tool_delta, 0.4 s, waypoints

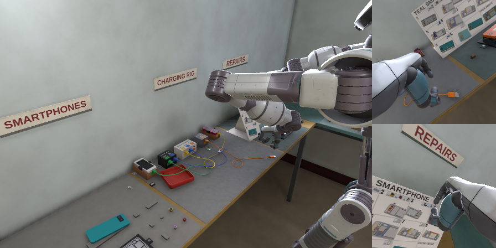R 570 541 1688, -16 96 21, -47 -26 84, 4, tips 24 41 133, 27 76 136, 9 54 93. L 474 744 1251, -3 100 6, 60 7 -79, 19, tips 24 -31 133, 25 -86 135, 9 -54 93. Base. Camera 825, 0 44 90, 100 0 0

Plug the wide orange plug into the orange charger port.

R500500501500500500501t500500500i500500500m500500500 L517526543500502541501t500499500i500501500m500501499 B500500500
